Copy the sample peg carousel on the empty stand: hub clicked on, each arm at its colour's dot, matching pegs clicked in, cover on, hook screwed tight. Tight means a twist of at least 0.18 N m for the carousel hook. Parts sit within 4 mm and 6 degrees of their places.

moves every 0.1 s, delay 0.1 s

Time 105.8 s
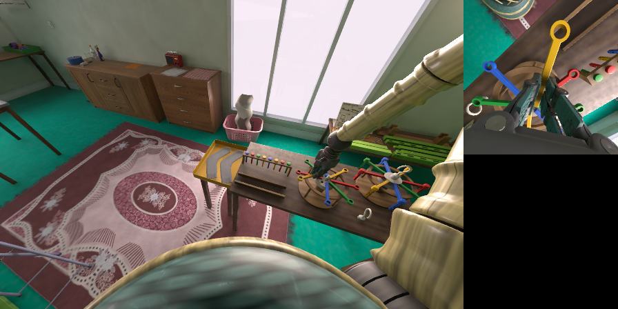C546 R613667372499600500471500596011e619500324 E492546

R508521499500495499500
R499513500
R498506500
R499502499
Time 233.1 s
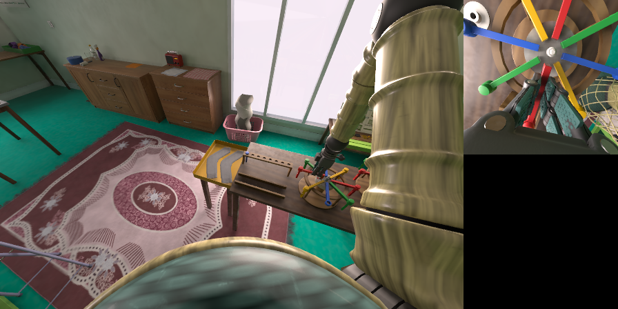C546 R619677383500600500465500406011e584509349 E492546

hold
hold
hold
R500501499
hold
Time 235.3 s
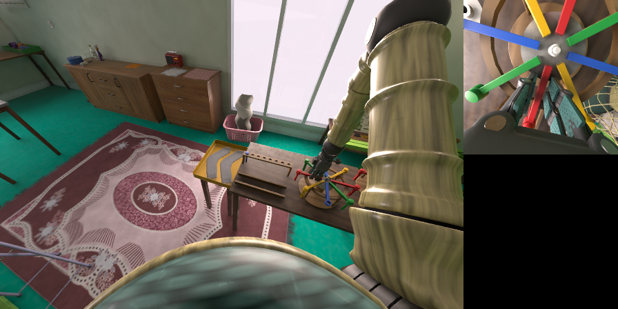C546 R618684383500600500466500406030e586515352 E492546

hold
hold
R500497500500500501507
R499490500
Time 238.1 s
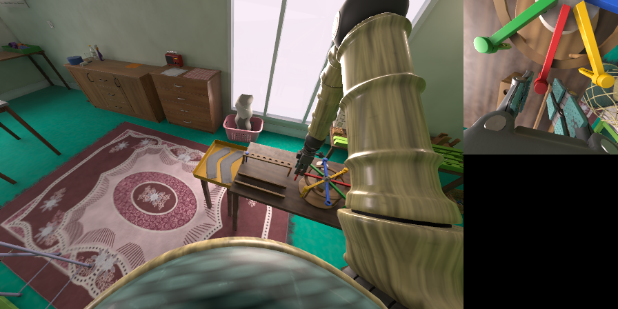C546 R598680391500600500465500406038e567512355 E492546

R500501500
hold
hold
R501501499
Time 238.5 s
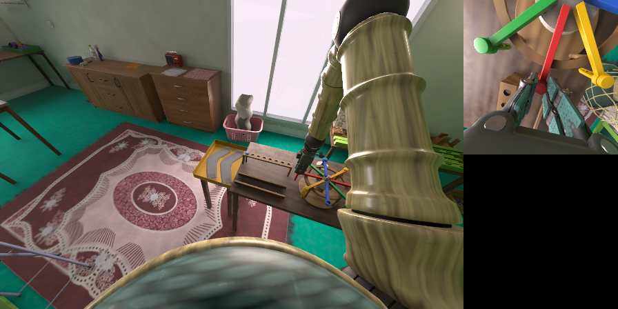C546 R598680391500600500465500406020e567512355 E492546

R502502498
R502504499
R503505499
R503507499
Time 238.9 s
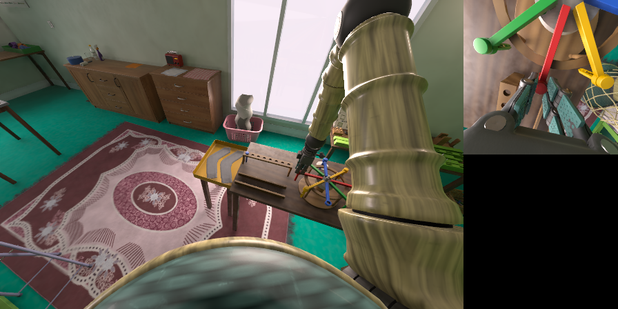C546 R599680391500600500465500406020e569512355 E492546

R503509499
hold
hold
R504509498
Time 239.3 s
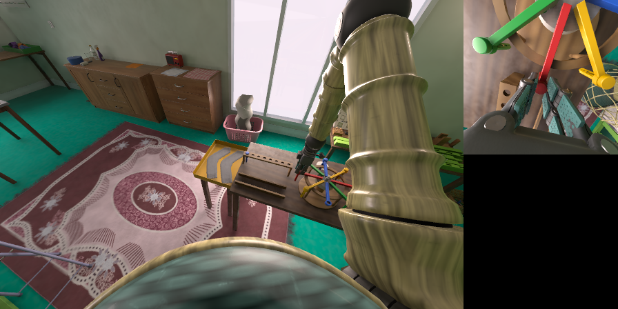C546 R599681391500600500465500406020e569513355 E492546

R504510498
hold
hold
R502506499
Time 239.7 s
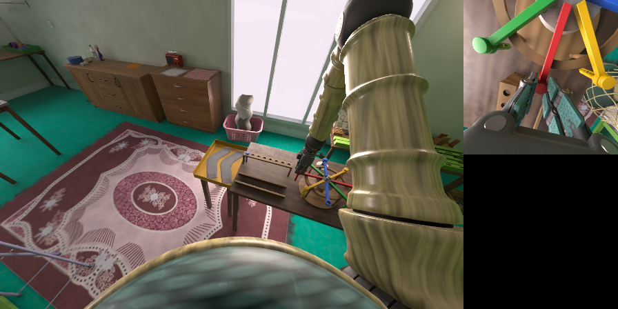C546 R599681391500600501465501406020e570513355 E492546

R501502499
R500498500
R499495500
R499495500
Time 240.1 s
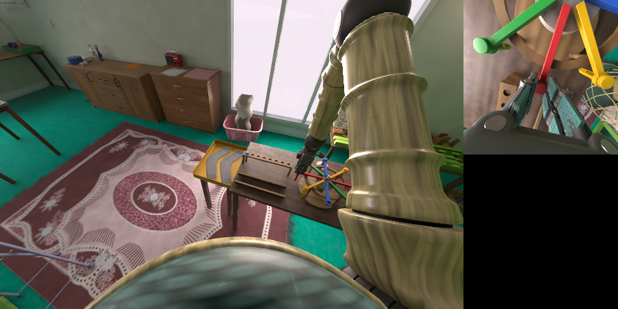C546 R598680391500600500465500406020e568512354 E492546

hold
R499500500
R499501500
hold
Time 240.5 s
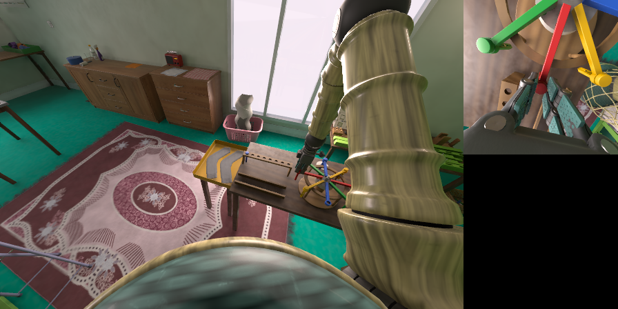C546 R598679391500600500465500406020e567511354 E492546

hold
R500502499500500501500
R500504500501500502500
R500505500
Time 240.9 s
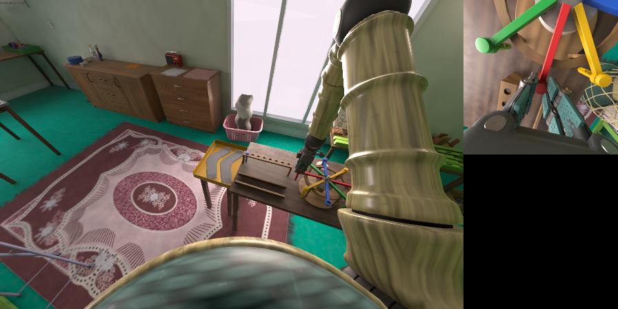C546 R598679391500600500465500406020e567511354 E492546

R500505500500500501514
hold
hold
hold
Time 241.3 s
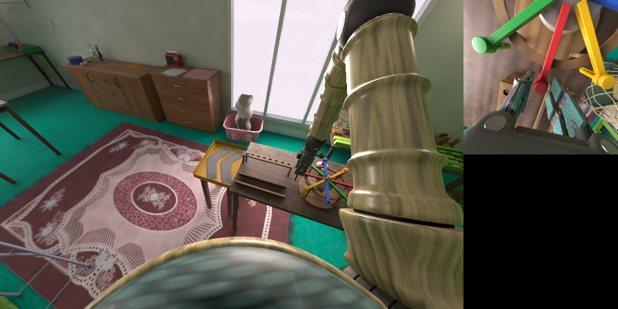C546 R598680391498600500465500406034e570512354 E492546

R500499499
R500493499
R497486501500500499504
R483484510
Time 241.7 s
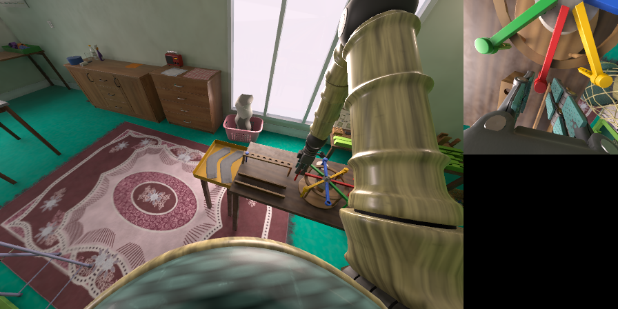C546 R598678390498600501465500406035e569511353 E492546

R467488520499500499500
R456494528
R450499532500499499500
R449501533
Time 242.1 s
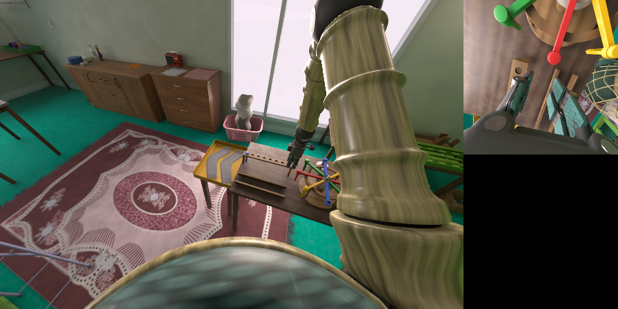C546 R584673400500600500465500406038e554510354 E492546

R450501532
R449501531
R448501532
R449501532
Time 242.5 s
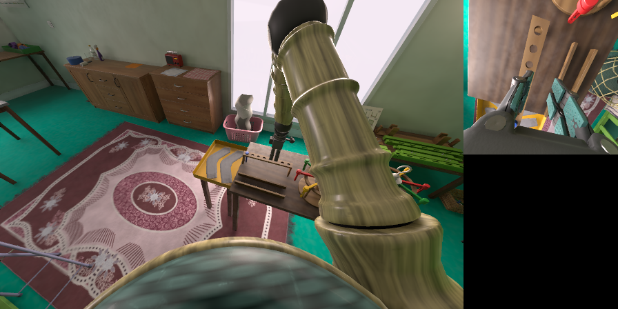C546 R562673414500600500466500406038e532515355 E492546

R450501533
R450501532
R450503531
R455512528
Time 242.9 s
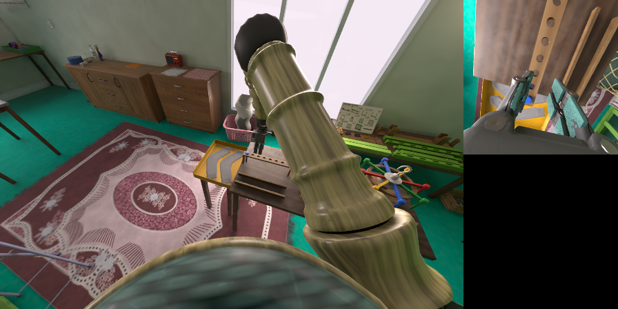C546 R540673429501600500465500406038e515524355 E492546

R463521524e491524507
R478524515e506517509
R493520506
R500513500
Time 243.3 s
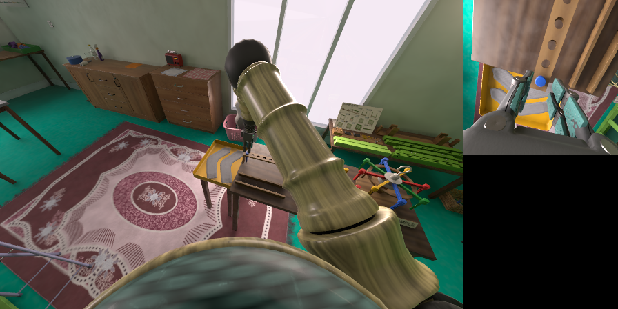C546 R527681437501600500466500406038e509535357 E492546

R500506499
R500502500
hold
hold
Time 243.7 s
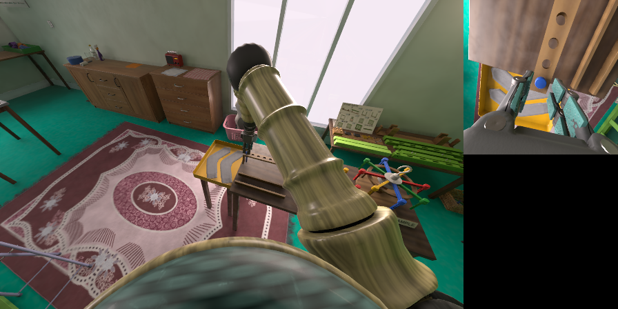C546 R527684437501600500466500406038e510537359 E492546

hold
R499507500
R500513500
R501516500
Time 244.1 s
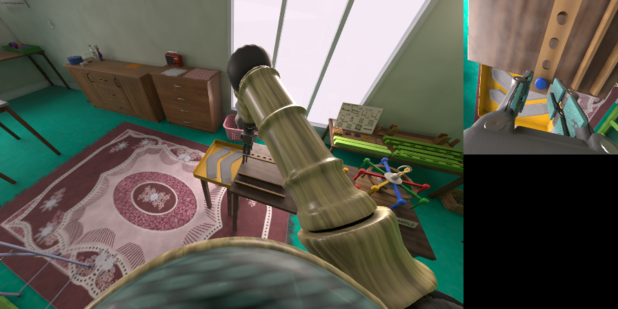C546 R527686437500600500466500406038e510538359 E492546

R501513500500500501462
R500507499
hold
R499502500
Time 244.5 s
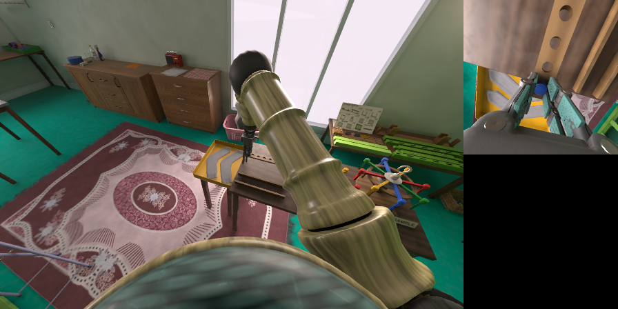C546 R527689437500600500466500406021e511541360 E492546

R500501500
R500494500
R500483500
R500466500
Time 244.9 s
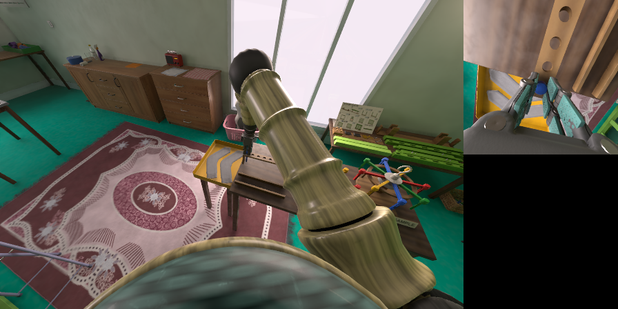C546 R527688437500600500466500406020e511540360 E492546

R500453499
R500444499
R501443498499499499500
R509446491499496499500
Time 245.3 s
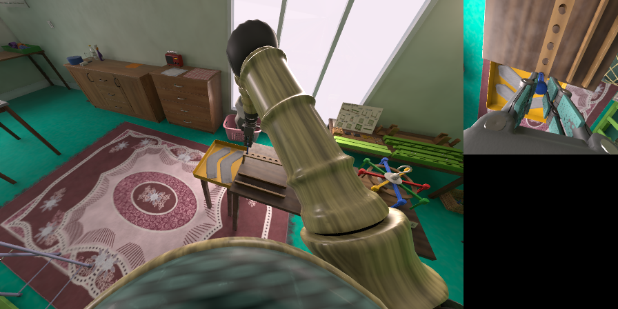C546 R527666437499600501466501406020e510526354 E492546

R518452483499492500500
R530467472499487500500
R539484463499482500500
R541496458499480500500
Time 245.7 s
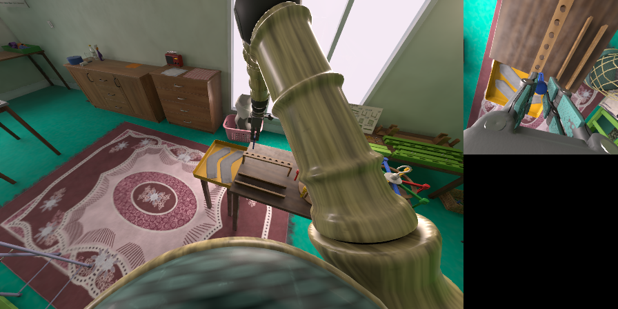C546 R536649428500600501481501402020e515508346 E492546

R542500458499480500500
R542501457499480499500
R542501457499480499500
R542501457500480499500
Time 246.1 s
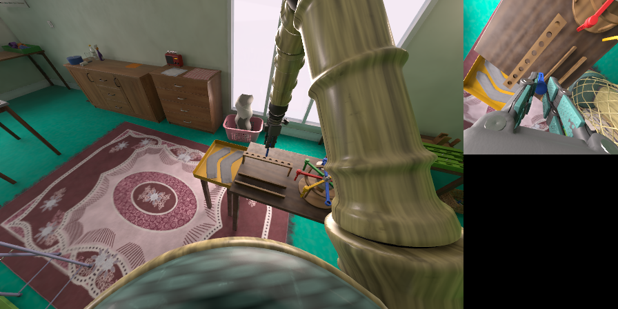C546 R554648409500600500511500401020e533495341 E492546

R543501458500480500500
R543501457499480500500
R542501457499481499500
R542501458499481499500
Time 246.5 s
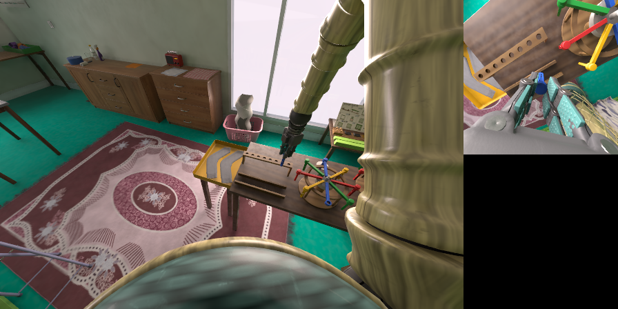C546 R573648391499600500541501409020e554486335 E492546

R542500458499480499500
R542501457500480499500
R543501457500480499500
R542501458499481499500
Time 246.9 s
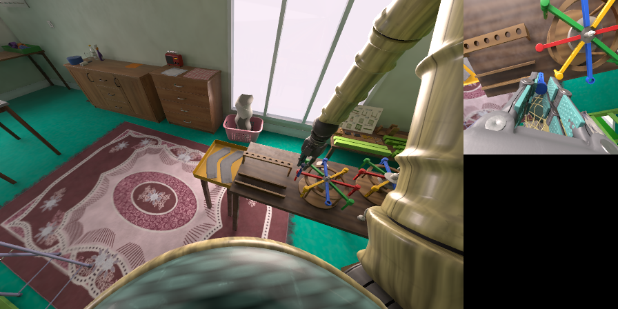C546 R591648372499600501566501425020e575481327 E492546

R542500458499481499500
R542501458499480499500
R542502458499480499500
R540506460500482499500
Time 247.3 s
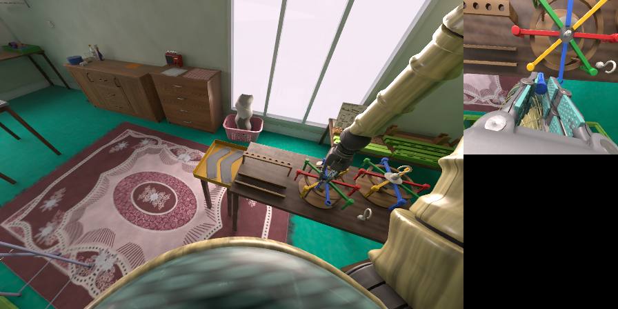C546 R609648354499600500586501448020e595478316 E492546

R534511466500485498500
R521515479499491498500
R508517493
R502513500499499499500
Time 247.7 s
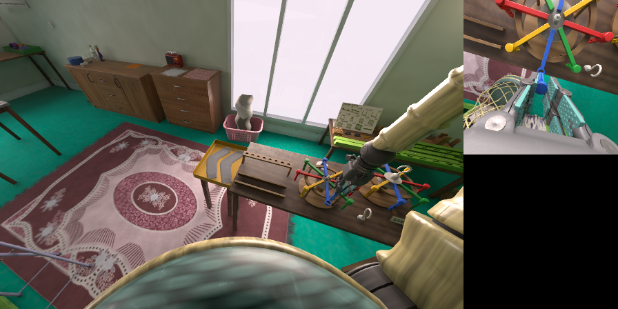C546 R620653342499600500594501465020e608480309 E492546

R500507501
R500503499
R500502499
R499502500
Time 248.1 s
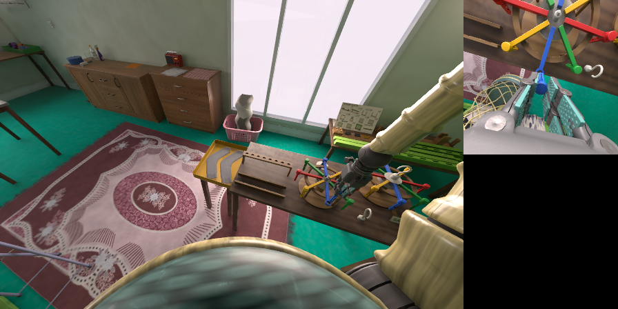C546 R621656342500600500594500466020e609483313 E492546

hold
hold
hold
R498501499501500500500
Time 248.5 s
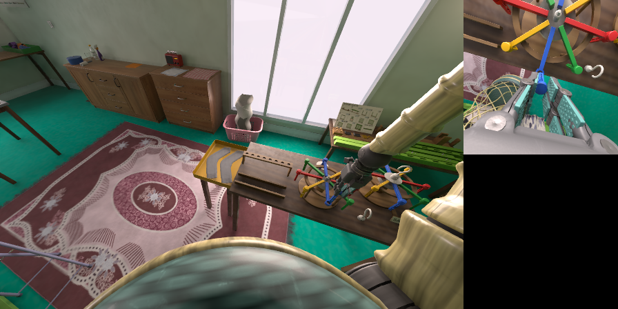C546 R621656342500600500594500466020e609483313 E492546

R496503500
R497506500
R498508500
R499513500
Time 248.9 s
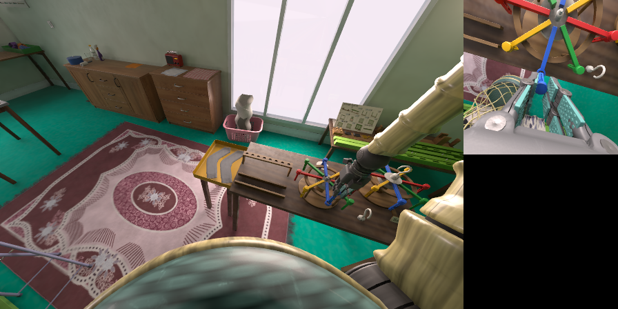C546 R620658341500600500594500466020e609484314 E492546

R500518500
R500525500
R499529501
R499529500
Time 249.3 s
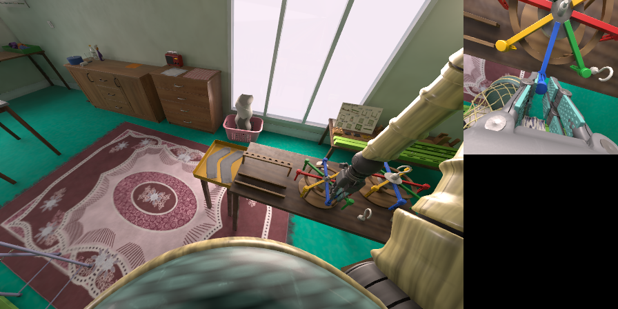C546 R620666342500600500594500466020e611490320 E492546

R499526500
R500521500
R500516500
R499512501
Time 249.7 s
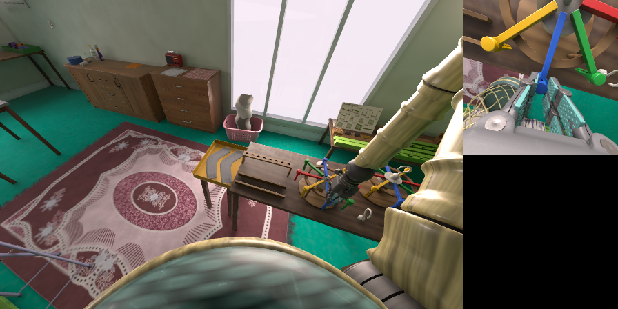C546 R620677342500600500594500465020e613499328 E492546

R499509501
R500507501
R501505502
hold
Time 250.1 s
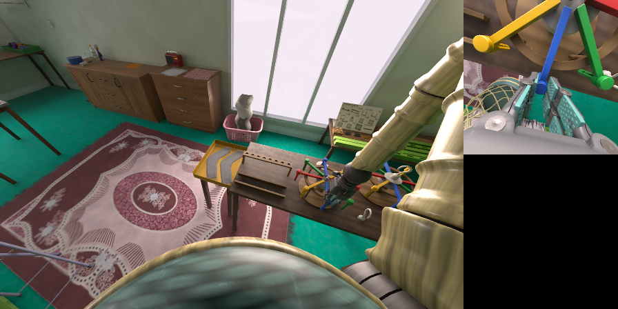C546 R620680342500600500594500465020e614503331 E492546

hold
R501505503
R501507503
R501509504
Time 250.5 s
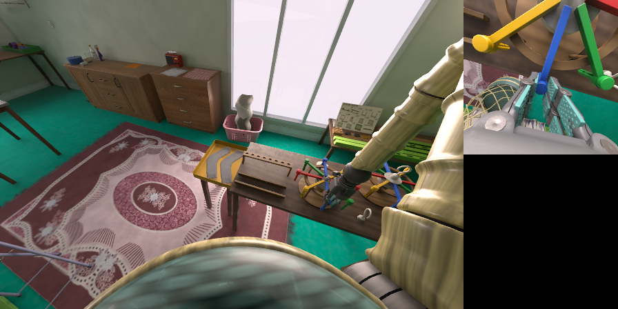C546 R620680342500600500594500465020e614504332 E492546

R501511504
hold
hold
R501506503
R500502501
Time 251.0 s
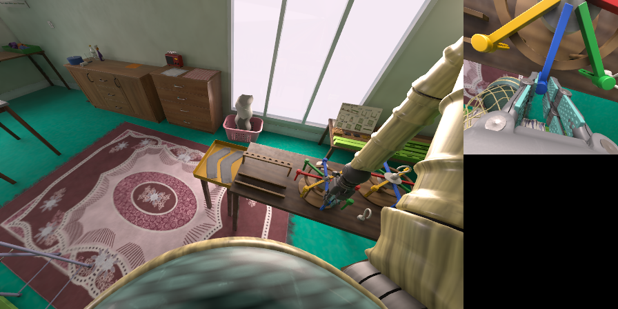C546 R620681343500600500594500465020e614504333 E492546

R500498500
R500495499
R499495499
R499497499
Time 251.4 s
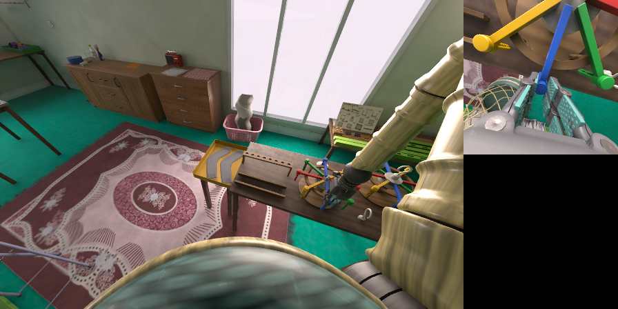C546 R620679341500600500594500465020e613503331 E492546

hold
hold
R500502500499500501500
R500503500498500501500
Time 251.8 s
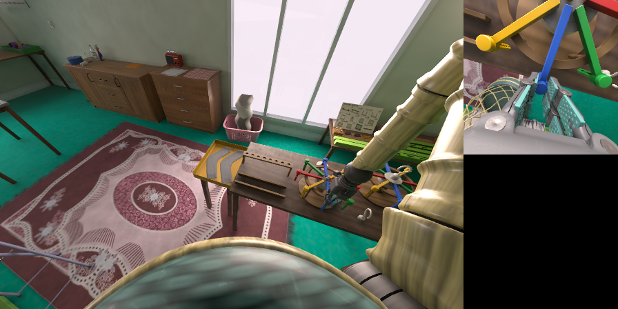C546 R620679342500600501594500465020e613502330 E492546

R500505500498500501500
R499505500498500500514
R499503500499500500500
hold
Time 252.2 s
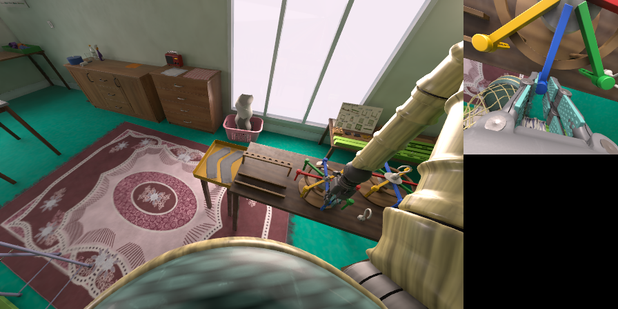C546 R620680342499600498594500466021e614504331 E492546

hold
hold
hold
hold
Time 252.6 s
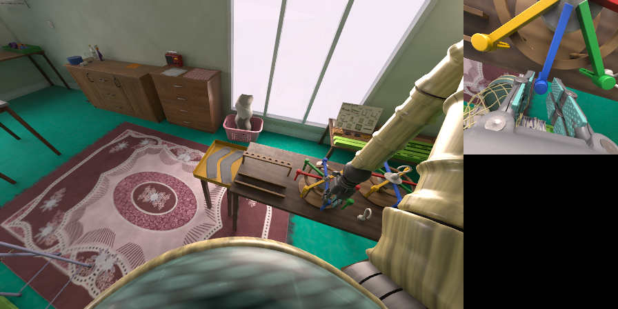C546 R620680342499600498594500466034e614504331 E492546

hold
R499501500
hold
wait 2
R499493500501500500504
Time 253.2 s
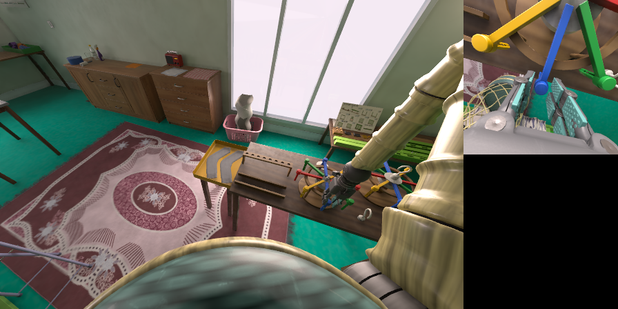C546 R620680342499600498594500466034e614504331 E492546

R501485500501499499500
R512481499502491499500
R524482500502482499500
R537489501501472499500
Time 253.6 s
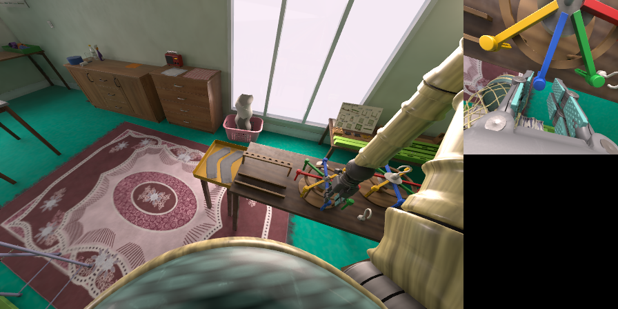C546 R622675342500600499596500471038e615499326 E492546

R546497501500465499500
R548501501499464499500e549507457
R544502500499467499500e547510457
R531504500500477499500e531509471
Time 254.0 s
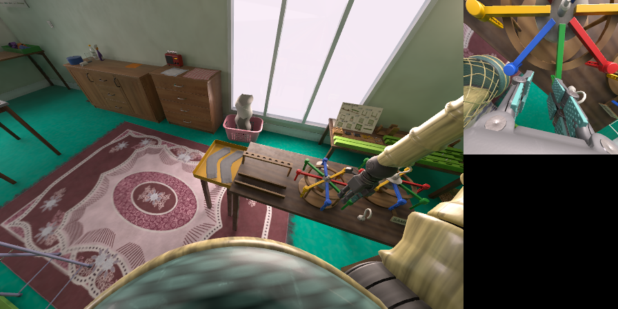C546 R640672342500600500598500519038e632499310 E492546

R517506500500487499500e515507487
R505506501500494499500e504503498
R499504501e500500501
Re499499500
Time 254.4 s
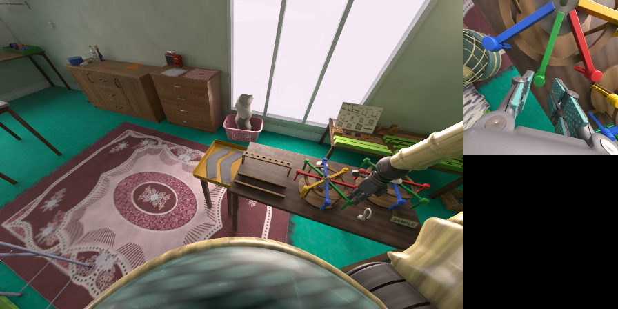C546 R649675343499600500591501542038e640503303 E492546

hold
hold
R500501500
hold
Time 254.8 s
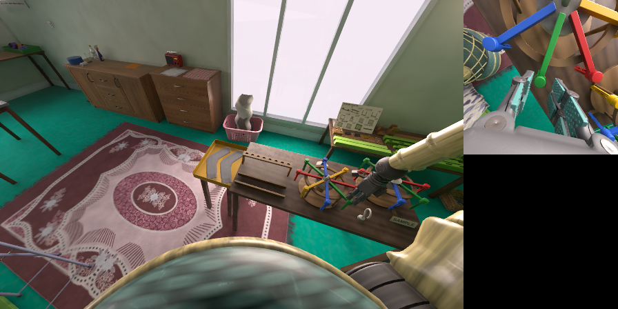C546 R649674343500600500591500542038e641503304 E492546

hold
R500501500
R500501500
hold
